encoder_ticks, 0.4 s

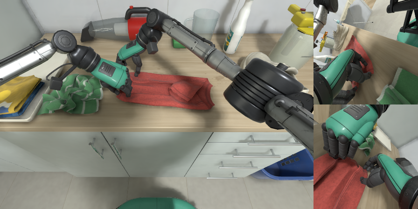R joints 77 0 -62 44 88 -70 -56, 583 104 899, 0 4 -100, 1 100 4, 28, tips 15 26 125, 21 68 125, 4 69 125, -12 69 122, -27 71 109. L joints 65 52 -63 101 101 -67 -75, 480 122 897, 25 -8 -97, 31 95 0, 12, tips 15 -27 124, 15 -67 125, 6 -43 74, -10 -40 66, -21 -39 59. Torso joints 249. Base. Head 0 46. Camera 130 0 1294, 61 0 -80, 0 -100 0
2929,2044,1338,2549,3052,1256,1413,28,15,26,125,21,68,125,4,69,125,-12,69,122,-27,71,109,2787,2644,1332,3194,3202,1281,1196,12,15,-27,124,15,-67,125,6,-43,74,-10,-40,66,-21,-39,59,249,0,0,2048,2049,2570

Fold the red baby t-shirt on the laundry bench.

2927,2045,1338,2550,3052,1257,1413,0,17,50,116,21,57,122,4,61,123,-12,64,122,-27,65,109,2787,2643,1331,3194,3201,1281,1195,0,17,-50,117,19,-45,118,6,-43,69,-10,-40,62,-20,-39,56,249,0,0,2048,2049,2570
